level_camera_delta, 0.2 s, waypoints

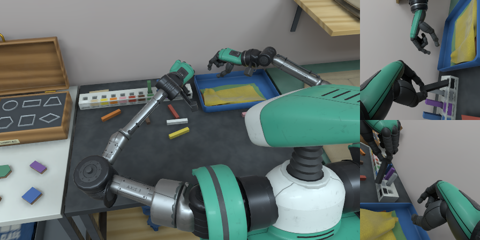R 145 689 949, -41 88 24, -77 -48 43, 17, tips 15 24 124, 15 69 126, 6 43 74, -10 40 66, -21 39 59. L 7 665 859, -21 75 63, -65 38 -66, 3, tips 15 -32 125, 16 -56 126, 7 -45 64, -10 -43 57, -22 -41 52. Base. Camera 1593, 1 72 70, 100 -1 0

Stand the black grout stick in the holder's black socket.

R500500500t501501499i500501500m500500500r500500500l500500500 L510500505502512510497t501492498i501509497m500500500r500500500l501501501 B500500500
